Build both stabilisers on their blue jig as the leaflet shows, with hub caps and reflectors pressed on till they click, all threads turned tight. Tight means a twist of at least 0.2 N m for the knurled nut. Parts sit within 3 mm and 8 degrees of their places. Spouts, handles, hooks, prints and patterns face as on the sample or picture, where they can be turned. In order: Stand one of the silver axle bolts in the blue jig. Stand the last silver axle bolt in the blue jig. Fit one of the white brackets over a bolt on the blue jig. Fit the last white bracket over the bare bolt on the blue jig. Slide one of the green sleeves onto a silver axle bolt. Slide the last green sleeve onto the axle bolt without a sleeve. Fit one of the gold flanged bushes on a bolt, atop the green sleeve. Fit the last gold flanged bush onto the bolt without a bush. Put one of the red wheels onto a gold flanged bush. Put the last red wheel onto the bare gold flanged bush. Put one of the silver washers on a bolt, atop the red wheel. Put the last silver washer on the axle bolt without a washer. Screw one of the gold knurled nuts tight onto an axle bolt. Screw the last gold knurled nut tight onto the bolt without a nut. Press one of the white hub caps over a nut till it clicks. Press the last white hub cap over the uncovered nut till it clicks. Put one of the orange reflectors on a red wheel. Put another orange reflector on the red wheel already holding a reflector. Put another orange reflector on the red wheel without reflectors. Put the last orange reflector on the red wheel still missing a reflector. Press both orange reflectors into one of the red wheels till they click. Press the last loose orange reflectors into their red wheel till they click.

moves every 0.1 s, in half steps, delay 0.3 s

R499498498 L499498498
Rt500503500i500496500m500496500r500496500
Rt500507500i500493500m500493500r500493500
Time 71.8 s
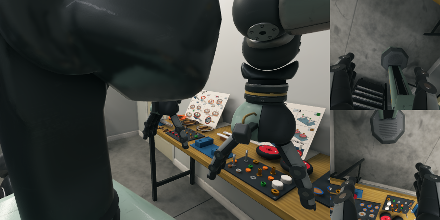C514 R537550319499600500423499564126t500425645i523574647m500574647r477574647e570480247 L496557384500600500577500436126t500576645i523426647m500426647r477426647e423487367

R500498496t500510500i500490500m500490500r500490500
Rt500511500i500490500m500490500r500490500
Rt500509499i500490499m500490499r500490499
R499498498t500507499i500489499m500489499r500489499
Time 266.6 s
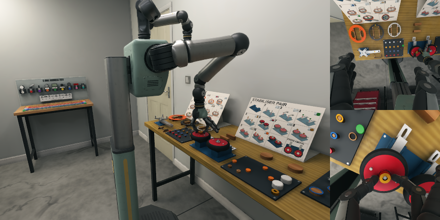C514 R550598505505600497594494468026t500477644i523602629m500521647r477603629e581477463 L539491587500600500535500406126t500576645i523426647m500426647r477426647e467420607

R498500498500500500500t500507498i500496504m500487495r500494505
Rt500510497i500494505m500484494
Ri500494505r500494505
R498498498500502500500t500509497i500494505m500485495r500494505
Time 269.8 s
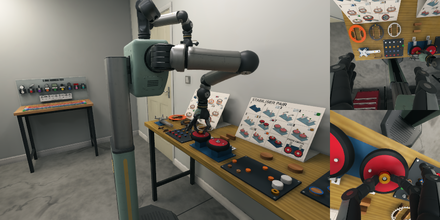C514 R550599504496600503416495554020t500479644i523580644m500517646r477578645e583498442 L539491587500600500535500406126t500576645i523426647m500426647r477426647e467420607

R498498498500514500500t500533481i500500499m500453466r500501500
R498498498500524500500t500533481i500498500m500452465r500498501
R498498498500528500500i500498501
R497498496500526500500i500498501
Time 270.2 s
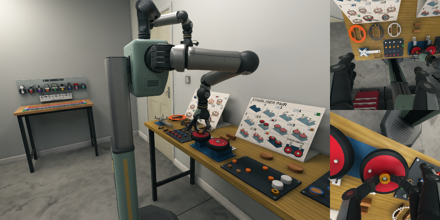C514 R550599504496600503418495557018t500481644i523581644m500517646r477580644e583498442 L539491587499600500535500406126t500576645i523426647m500426647r477426647e467420607

R497498496500516500500
hold
R498498498
hold
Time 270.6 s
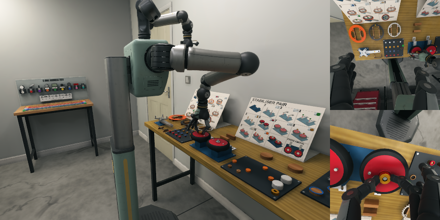C514 R550599504496600504430495571018t500481644i523579644m500517646r477579645e583499441 L539491586499600500535500406126t500576645i523426647m500426647r477426647e467420607

Rt500525488m500461477r500499500
R498498498500494500500t500509497m500485495
R498498498500488500500t500499500m500500501r500501500
Rm500501500r500501500
Rt500499500
hold
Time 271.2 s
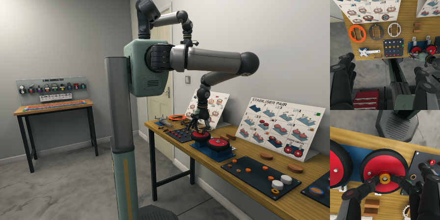C514 R550599504496600504429495570019t500481644i523578645m500517646r477578645e583499441 L539491586499600500535500406126t500576645i523426647m500426647r477426647e467420607

Rt500497500m500501499
Rt500496500m500502499
Rm500502499
R500498498t500499500
Ri500509495m500502500r500509495
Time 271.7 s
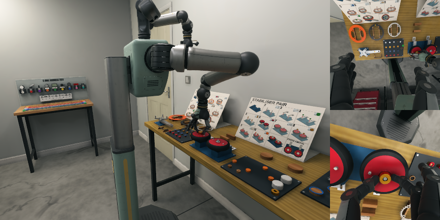C514 R550599504496600503427495568025t500478644i523578645m500520646r477579645e583499441 L539491586499600500535500406126t500576645i523426647m500426647r477426647e467420607

Rt500499501i500516491m500502501r500514492
Ri500517490m500502501r500516490
R498498498500490500500t500500501i500517488m500499500r500517488
R498498500500476498500t500504499i500509494m500492498r500509493
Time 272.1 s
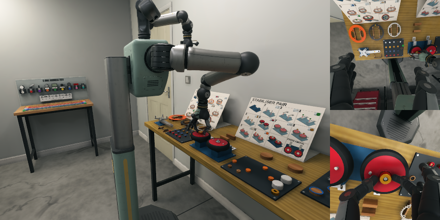C514 R550599504496600503427495568029t500476644i523579644m500522646r477580644e583499441 L539491586499600500535500406126t500576645i523426647m500426647r477426647e467420607

R498500500500472498500t500501500i500507494m500499500r500508494
R498500500500476500500
R498498498500482500500m500503501e501494504
Rt500499501
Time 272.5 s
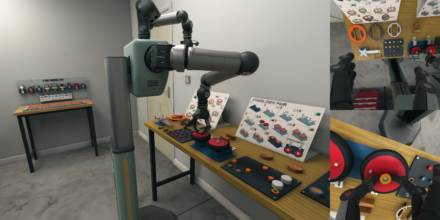C514 R550599504496600503421495561028t500476645i523599632m500522646r477599632e583499441 L539491586499600500535500406126t500576645i523426647m500426647r477426647e467420607

Rt500499500
hold
Rt500504500m500497500
Rt500507500m500493500
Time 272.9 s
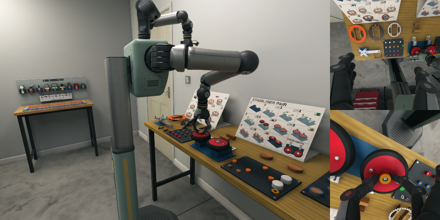C514 R550599504496600502414495550029t500476645i523602629m500523647r477603629e583498442 L539491586499600500535500406126t500576645i523426647m500426647r477426647e467420607

Rt500510500m500490500
Rt500504499m500495498
Rt500515493i500498502m500476488r500497502
Rt500527485i500496503m500459474r500494505
Rt500534480i500494505m500452466r500494505
Ri500494505r500494505
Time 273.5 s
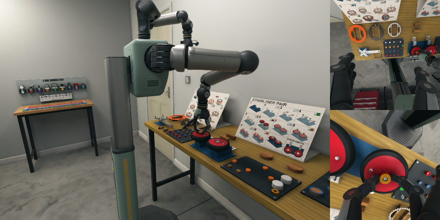C514 R550599504496600502414495550021t500480645i523602629m500519647r477603629e583498442 L539491586499600500535500406126t500576645i523426647m500426647r477426647e467420607

Ri500494505m500452466r500494505
Ri500493505r500493505
Ri500493504r500493505
Ri500493504r500493504
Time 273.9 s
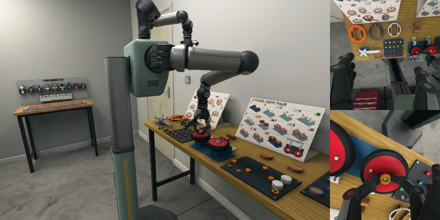C514 R550599504496600502414495551018t500482644i523596634m500518646r477596635e583498442 L539491586499600500535500406126t500576645i523426647m500426647r477426647e467420607

Ri500493504r500494504
hold
Ri500495503r500495503
Ri500495503r500498501
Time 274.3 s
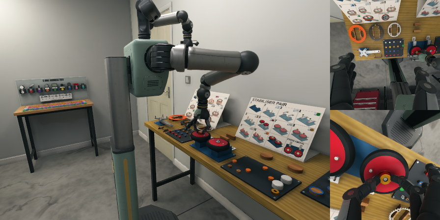C514 R550599504496600502414495551018t500482644i523588639m500518646r477588640e583498442 L539491586499600500535500406126t500576645i523426647m500426647r477426647e467420607

hold
Ri500495503r500499500
hold
Ri500497502r500498501
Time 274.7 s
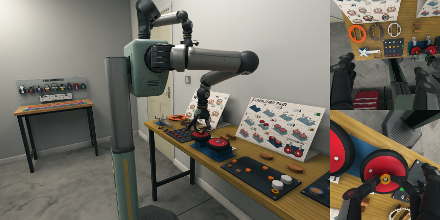C514 R550599504496600502414495551018t500482644i523583642m500518646r477583643e583498442 L539491586499600500535500406126t500576645i523426647m500426647r477426647e467420607

Rr500497501
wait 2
R500500498r500497501
R500504498500502500500
R500508498500504500500
